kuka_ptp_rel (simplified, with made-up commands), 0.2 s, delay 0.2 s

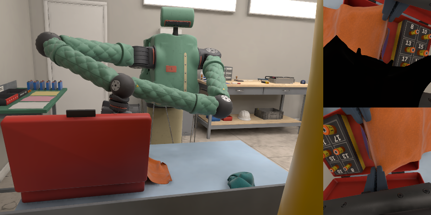R joints 104 60 -117 106 -99 80 48, 760 -433 174, 6 -21 -98, 1 98 -21, 3. L joints 66 -11 -76 87 45 -93 89, 649 -430 173, 31 -21 -93, -1 -98 21, 3. Torso joints 756. Base. Camera 1623 -450 504, -95 23 -22, 22 97 4

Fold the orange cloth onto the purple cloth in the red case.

R: PTP_REL {A1 0.47, A2 0.50, A3 -0.57, A4 -0.36, A5 -1.87, A6 1.82, A7 -0.92}
R: GRIP(0.7)
L: PTP_REL {A1 -0.55, A2 -1.25, A3 0.73, A4 -1.24, A5 -0.92, A6 2.27, A7 0.17}
L: GRIP(1.0)
